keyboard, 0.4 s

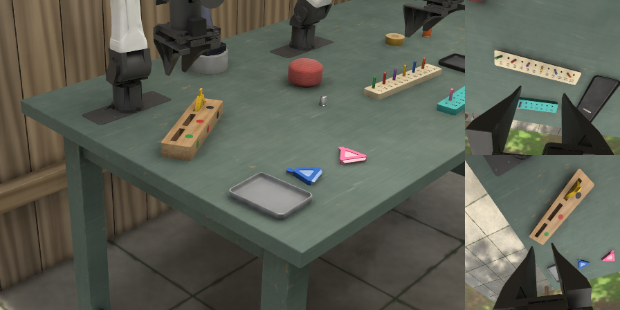R -92 494 1295, 3 100 -3, 84 -1 54, 32. L 446 520 1657, 0 100 -4, 70 3 72, 75. Camera 653, 1 46 89, 100 -3 0

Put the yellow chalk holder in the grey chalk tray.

R> d18 f6 w41 e16
